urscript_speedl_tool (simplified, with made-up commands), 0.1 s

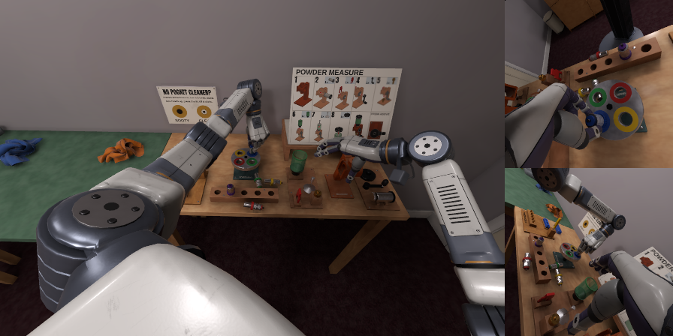R 242 430 412, -26 94 22, -71 -34 62, 96, tips 15 -12 123, 21 106 124, 4 106 125, -13 107 122, -28 104 102. L 2 544 632, -6 98 18, -36 -19 91, 10, tips 20 -30 124, 15 -64 125, 6 -45 63, -10 -43 56, -22 -42 51. Base. Head 42 47. Camera 1485, 0 73 68, 100 0 0

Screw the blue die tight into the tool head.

right: speedl(in_tool([0.000, 0.000, 0.000, 0.00, 0.00, 0.00]), a=5)
right: rq_move(0)
right: set_thumb([0.000, 0.000, 0.000])
right: set_index([0.000, 0.000, 0.000])
right: set_middle([0.000, 0.000, 0.000])
right: set_ring([0.000, 0.000, 0.000])
right: set_little([0.000, 0.000, 0.000])
left: speedl(in_tool([0.000, 0.000, 0.000, 0.00, 0.00, 0.00]), a=5)
left: rq_move(255)
left: set_thumb([0.007, 0.078, 0.058])
left: set_index([-0.012, -0.063, 0.055])
left: set_middle([0.000, 0.000, 0.000])
left: set_ring([0.000, 0.000, 0.000])
left: set_little([0.000, 0.000, 0.000])
set_base([0.000, 0.000, 0.00])
set_head([0.00, 0.00])
